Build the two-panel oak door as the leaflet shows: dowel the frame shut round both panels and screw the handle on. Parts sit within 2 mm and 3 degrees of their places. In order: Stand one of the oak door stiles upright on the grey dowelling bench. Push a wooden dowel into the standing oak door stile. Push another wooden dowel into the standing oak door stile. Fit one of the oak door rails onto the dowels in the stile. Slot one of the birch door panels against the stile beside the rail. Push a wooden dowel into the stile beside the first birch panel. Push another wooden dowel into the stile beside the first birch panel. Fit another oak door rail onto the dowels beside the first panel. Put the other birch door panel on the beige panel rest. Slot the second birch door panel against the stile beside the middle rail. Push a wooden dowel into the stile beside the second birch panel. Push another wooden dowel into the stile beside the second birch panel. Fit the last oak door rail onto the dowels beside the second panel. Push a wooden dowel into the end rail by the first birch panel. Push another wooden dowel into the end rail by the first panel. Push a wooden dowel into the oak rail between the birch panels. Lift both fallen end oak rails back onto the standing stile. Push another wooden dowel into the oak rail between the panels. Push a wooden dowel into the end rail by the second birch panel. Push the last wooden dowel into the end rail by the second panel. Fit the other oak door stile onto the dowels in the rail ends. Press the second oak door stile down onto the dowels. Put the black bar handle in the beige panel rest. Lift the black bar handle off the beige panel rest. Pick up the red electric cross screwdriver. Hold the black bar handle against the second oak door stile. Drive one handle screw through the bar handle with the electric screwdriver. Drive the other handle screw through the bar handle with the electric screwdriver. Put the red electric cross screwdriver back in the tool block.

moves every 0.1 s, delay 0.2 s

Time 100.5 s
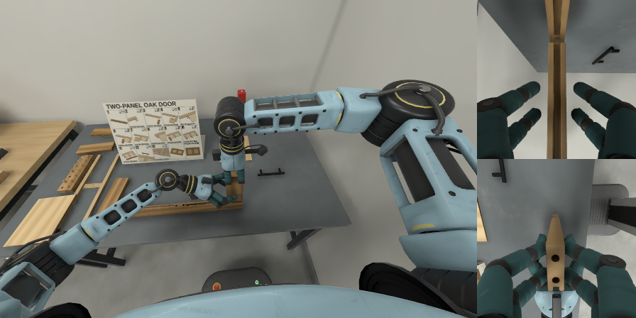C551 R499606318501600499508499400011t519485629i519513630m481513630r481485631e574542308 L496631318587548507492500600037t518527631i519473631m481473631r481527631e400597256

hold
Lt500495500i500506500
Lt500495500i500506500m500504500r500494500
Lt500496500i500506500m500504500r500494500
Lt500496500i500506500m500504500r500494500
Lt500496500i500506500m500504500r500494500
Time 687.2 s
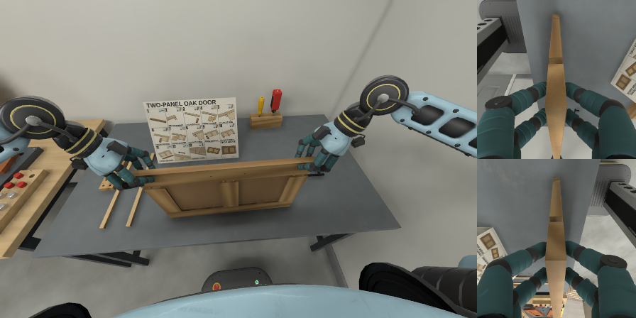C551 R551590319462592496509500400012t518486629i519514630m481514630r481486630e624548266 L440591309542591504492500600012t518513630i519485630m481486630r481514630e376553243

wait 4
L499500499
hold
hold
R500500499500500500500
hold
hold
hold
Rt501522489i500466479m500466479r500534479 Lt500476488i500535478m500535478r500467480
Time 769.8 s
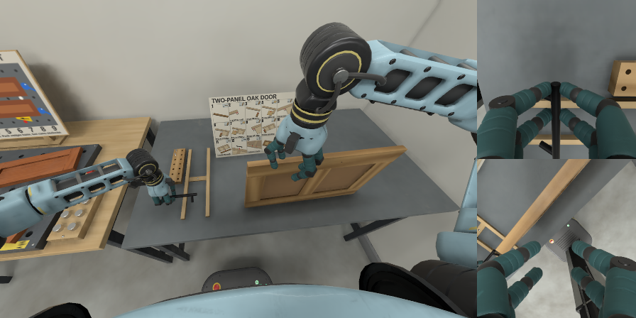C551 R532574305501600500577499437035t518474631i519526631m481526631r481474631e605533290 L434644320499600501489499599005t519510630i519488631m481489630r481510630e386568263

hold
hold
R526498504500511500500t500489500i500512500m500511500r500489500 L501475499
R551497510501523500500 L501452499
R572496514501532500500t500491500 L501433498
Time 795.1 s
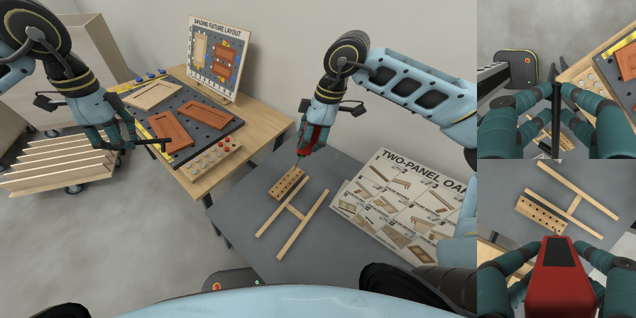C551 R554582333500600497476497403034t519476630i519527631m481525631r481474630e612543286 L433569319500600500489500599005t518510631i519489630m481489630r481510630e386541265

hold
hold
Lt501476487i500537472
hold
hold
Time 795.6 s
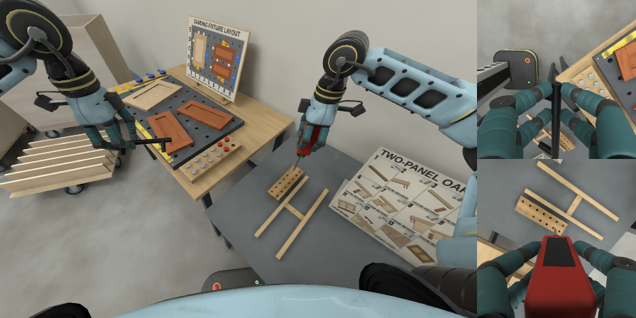C551 R554582334500600497476497403034t519476630i519527631m481525631r481474630e611544286 L433569319500600500489500599005t518510631i519489630m481489630r481510630e386541265

R508510516
R515523533
R521533546
R523536549
R522537545501500499500
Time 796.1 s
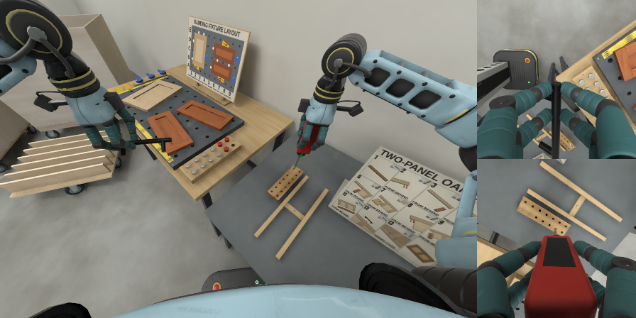C551 R556585338500600497476497403034t519476630i519527631m481525631r481474630e610545288 L433569319500600500489500599005t519510630i519489630m481489630r481510630e386541266

R518538537
R513540526
R509539516
R505528508
hold
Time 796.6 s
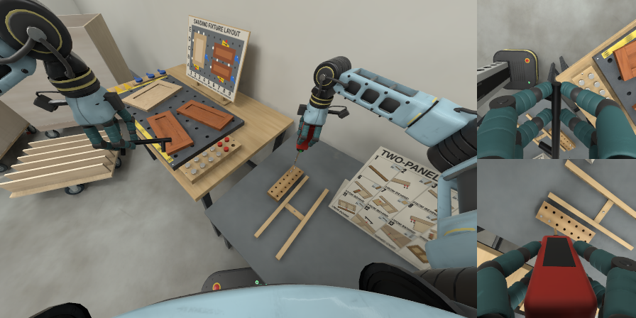C551 R565604357500600496476496403034t519476630i519527631m481525631r481474630e604551293 L433569319500600500489500599005t519510630i519489630m481489630r481510630e386541265

R500504499
hold
hold
Rt500525491i500457475
hold
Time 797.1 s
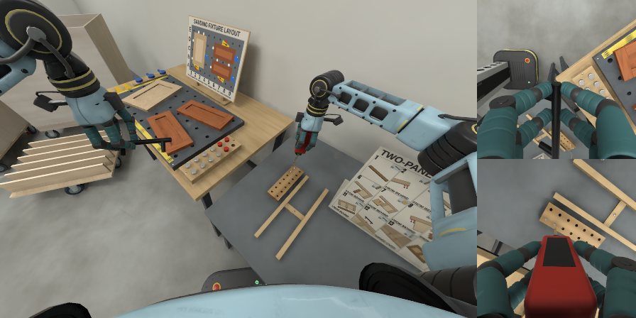C551 R565609358500600497476497403034t519476630i519527631m481525631r481474630e604553293 L433569319500600500489500599005t519510630i519489630m481489630r481510630e385541265

hold
R501498499
hold
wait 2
R501507498
R503516498
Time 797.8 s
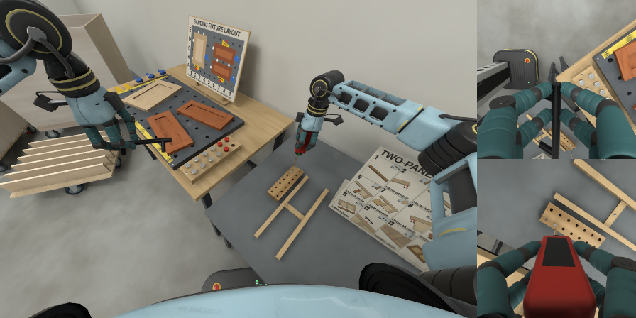C551 R566609358500600497476497403034t519475630i519526630m481525631r481474631e604553293 L433569319500600500489500599005t519510630i519489630m481489630r481510630e386541265

R503521498501500501500
R503520498
R501514498
R501509498
R500505498
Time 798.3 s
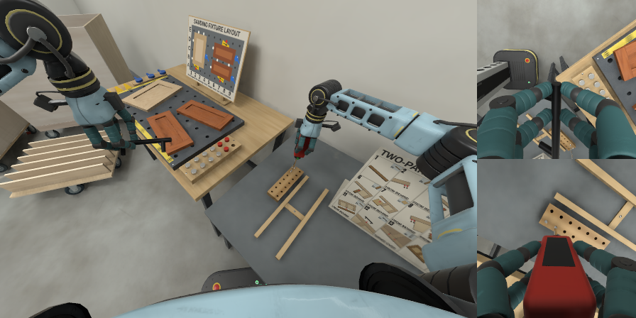C551 R567617358500600498476498403034t519475630i519526630m481525631r481474631e605555293 L433569319500600500489500599005t519510630i519489630m481489630r481510630e385541265

R500504498
hold
hold
hold
hold
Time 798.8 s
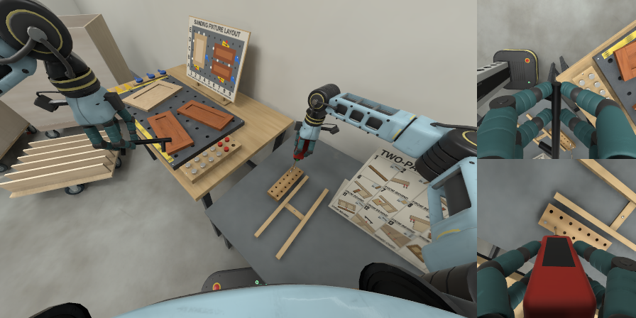C551 R567618359500600498476498403034t519475630i519526630m481525631r481474631e605556293 L433569319500600500489500599005t519510630i519489630m481489630r481510630e386541266

hold
hold
hold
hold
R500496499
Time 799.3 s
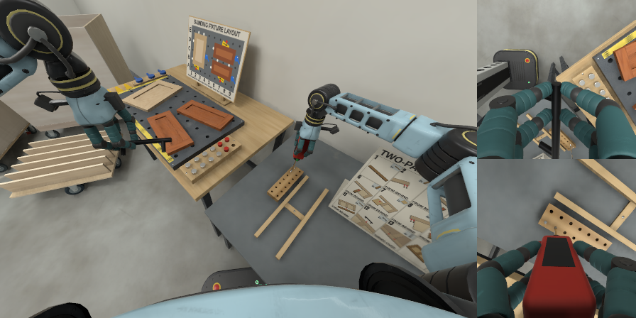C551 R567618359500600498476498403034t519475630i519526630m481525631r481474631e605556293 L433569319500600500489500599005t519510630i519489630m481489630r481510630e386541266

R500489500
R499483500
R499477499
R499470498
R499466498
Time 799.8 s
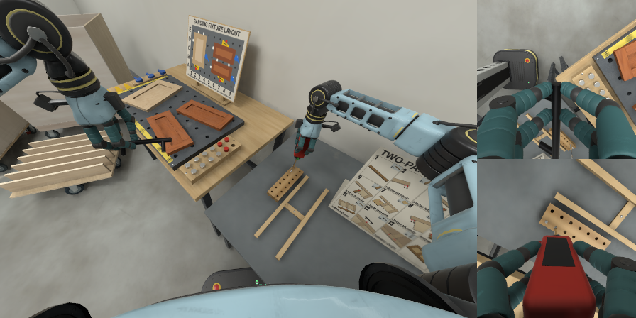C551 R566614358500600498476498403034t519475630i519526630m481525631r481474631e605555292 L433569319500600500489500599005t519510630i519489630m481489630r481510630e385541265

R499472499
hold
R500494499
hold
hold
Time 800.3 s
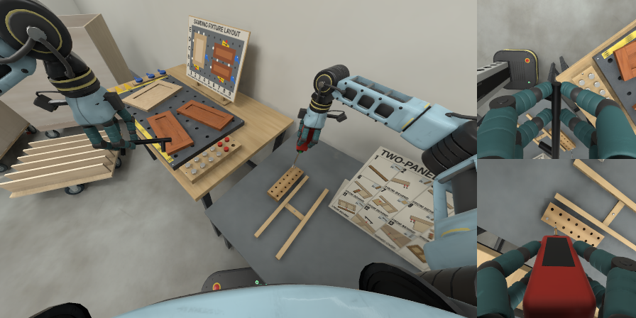C551 R566606359500600498476498403034t519475630i519526630m481525631r481474631e605552293 L433569319500600500489500599005t519510630i519489630m481489630r481510630e386541265

hold
R491485489502500509500e511495491 L499502504496491499500e504495505
R482472479505500519500 L498505510492481497500e508489509
R475461471506501526500 L497507514489474496500e510488511
R474458469507501529500 L497507515488471495500e510493512
R473457469507500529500 L497507515488471494500
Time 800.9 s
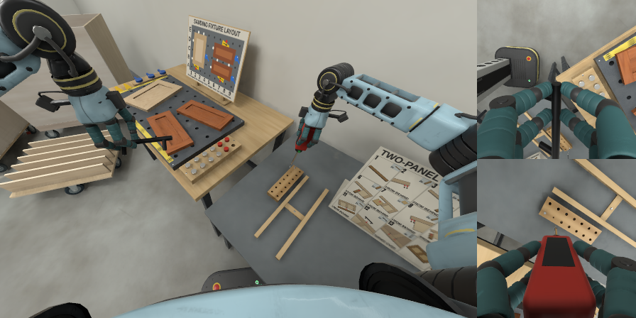C551 R563601355488599501477498403034t519475630i519526630m481525631r481474631e611550287 L433570321502600494476506597005t519510630i519489630m481489630r481510630e387539267

R472458469507500530500t499525491i501457475m501459477r501542476 L496508515489471494500
R472458469506500530500 L496508515490471493500
R472459468506500530500 L495508515491471492500
R472458468506500529500 L496508515491471490500
R472459468507500529500 L495508514492471490500
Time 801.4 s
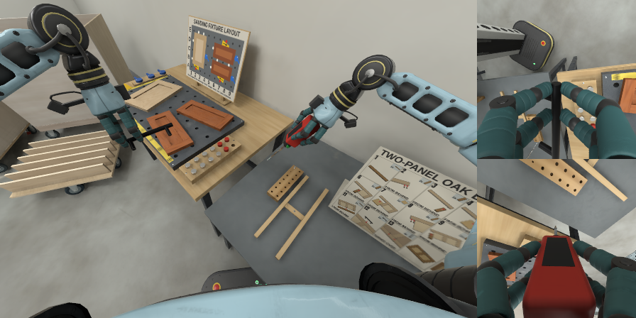C551 R550583343448585512476499403034t519475630i519526630m481525631r481474631e621550272 L432573328517597480440526576005t519510630i519489630m481489630r481510630e390539272

R472459469507500530500 L496508514493472489500
R472459469507500530500 L495508514494472489500
R471459469507499530500 L495508514495471488500
R471460469507499530500 L495508513495472488500
R471460469507500530500 L497505509497480491500
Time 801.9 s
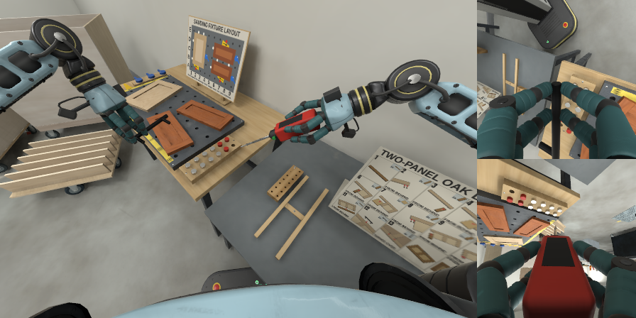C551 R538568332421558519476499403034t519475630i519526630m481525631r481474631e626550260 L431577334537591480422542545005t519510630i519489630m481489630r481510630e390542273

R471460470507500530500
R471460470507500530500
R473463471506500528500
R481474480504500520500
hold
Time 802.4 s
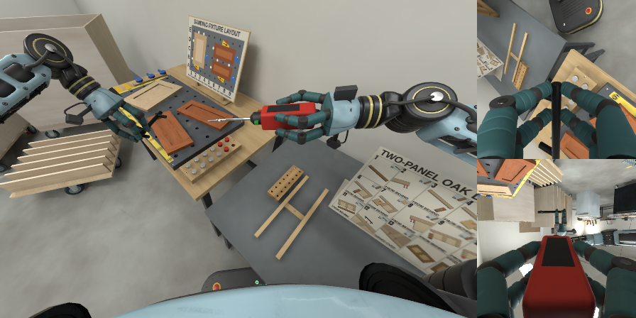C551 R525550320404518523477500403034t519475630i519526630m481525631r481474631e629549250 L430579339551585487418553522005t519510630i519489630m481489630r481510630e389545271

R497495496501500505500
hold
hold
L500499498
hold
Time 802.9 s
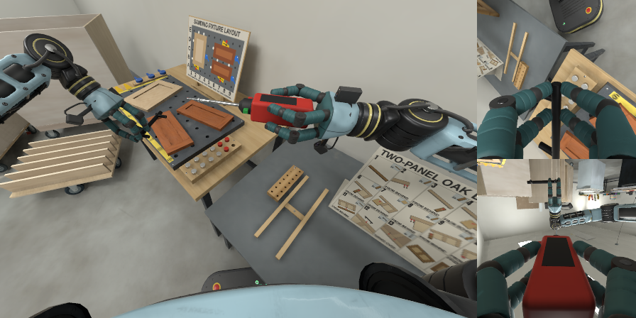C551 R520544315403500523477500403034t519475630i519526630m481525631r481474631e629549249 L430579339551585487418553522005t519510630i519489630m481489630r481510630e389545271

hold
hold
L500499498
hold
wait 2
B499501495
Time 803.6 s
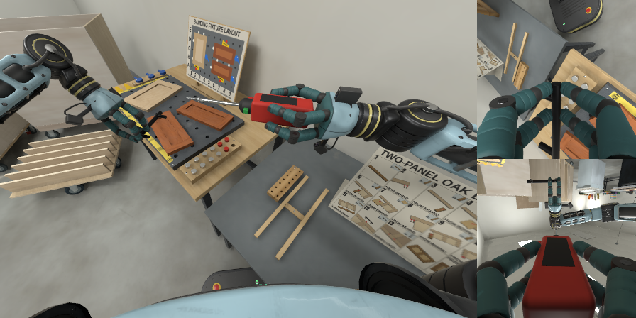C551 R520544315403500523477500403034t519475630i519526630m481525631r481474631e629549249 L430579338551585487418553522005t519510630i519489630m481489630r481510630e389545271

B497502487
B495504477
B493505468
B491507459
B489509451
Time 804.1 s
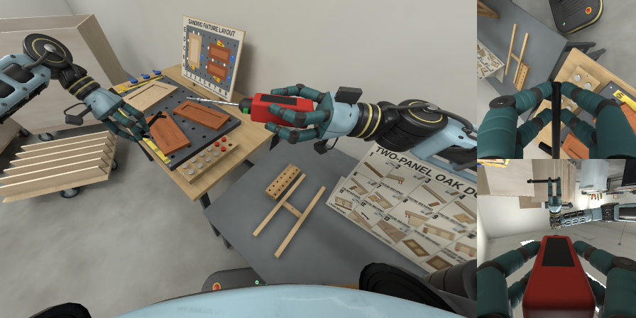C551 R520544315403500523477500403034t519475630i519526630m481525631r481474631e629549248 L430579338551585487418553522005t519510630i519489630m481489630r481510630e389545270

B488510443
Lt499476487i501537473r500462470 B487511436
B485512430
B484513425
B483514422
